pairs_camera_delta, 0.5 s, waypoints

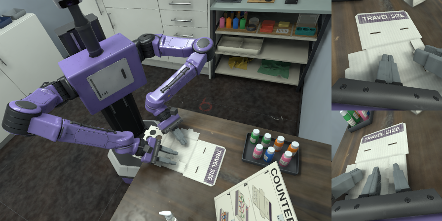R 31 192 837, 91 34 24, -23 89 -40, 30. L 75 133 888, 59 81 1, -76 56 -32, 0. Base. Camera 777, -17 -65 -74

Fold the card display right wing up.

R: position x=+3 y=+7 z=+8 rotation rx=+1.2 ry=-1.1 rz=+0.5 grip=+1 | L: position x=+12 y=-37 z=+0 rotation rx=-2.2 ry=-12.7 rz=-9.0 grip=+46 | base forward=+0 left=+0 turn_left=+0.0
